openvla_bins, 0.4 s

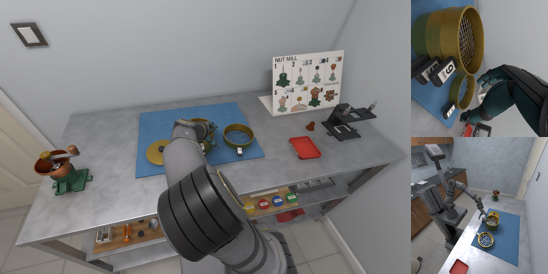R 41 3 703, 64 48 60, -7 -74 67, 63, tips 12 1 104, 18 77 106, 3 78 106. Base. Head -13 46. Camera 648, 0 -69 -72

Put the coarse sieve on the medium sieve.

171 144 159 123 140 137 201 128 128 128 128 128 128 128 128 128 128 128 128 128 128
